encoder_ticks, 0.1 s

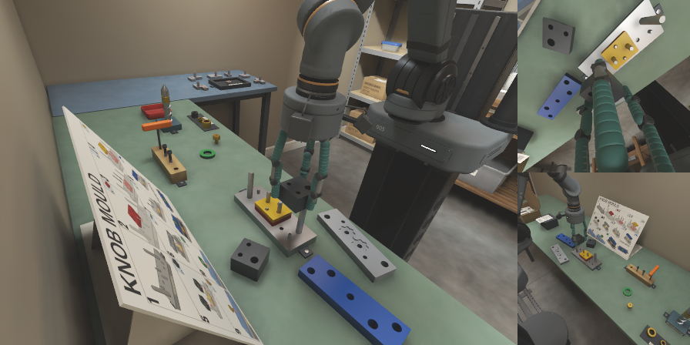R joints -18 23 18 123 -12 45 -15, 505 27 946, 0 -1 -100, 0 -100 1, 68. Torso joints 762. Base. Camera 833 315 1266, -52 -66 -55, -81 58 7
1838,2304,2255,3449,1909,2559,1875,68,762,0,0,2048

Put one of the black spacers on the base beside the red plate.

1845,2300,2261,3446,1921,2559,1858,57,762,0,0,2048
